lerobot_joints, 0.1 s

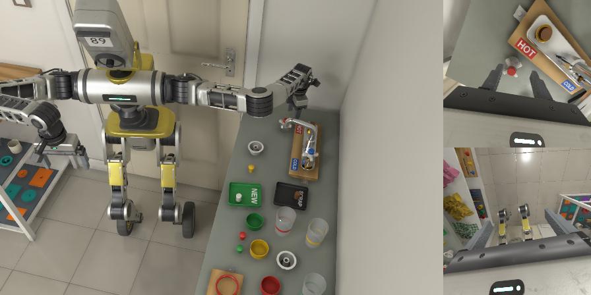R joints 120 34 -93 102 -62 98 -110, 388 -111 258, 0 0 -100, 0 -100 0, 110. L joints 116 55 79 92 76 78 137, -44 647 99, 0 0 -100, 97 26 0, 58. Torso joints 386. Camera 1116 371 1190, -66 -1 -75, -3 100 2
{"right_j1.pos": 120.1, "right_j2.pos": 33.8, "right_j3.pos": -93.2, "right_j4.pos": 102.4, "right_j5.pos": -62.5, "right_j6.pos": 97.9, "right_j7.pos": -110.1, "right_grip.pos": 100, "left_j1.pos": 116.1, "left_j2.pos": 55.5, "left_j3.pos": 79.4, "left_j4.pos": 92.1, "left_j5.pos": 75.5, "left_j6.pos": 78.4, "left_j7.pos": 137.3, "left_grip.pos": 52, "t1.pos": 385.9}

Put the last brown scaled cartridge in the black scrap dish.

{"right_j1.pos": 120.1, "right_j2.pos": 33.8, "right_j3.pos": -93.1, "right_j4.pos": 102.4, "right_j5.pos": -62.5, "right_j6.pos": 97.9, "right_j7.pos": -110.1, "right_grip.pos": 100, "left_j1.pos": 116.1, "left_j2.pos": 60.0, "left_j3.pos": 79.1, "left_j4.pos": 78.7, "left_j5.pos": 75.0, "left_j6.pos": 80.8, "left_j7.pos": 146.1, "left_grip.pos": 30, "t1.pos": 385.9}
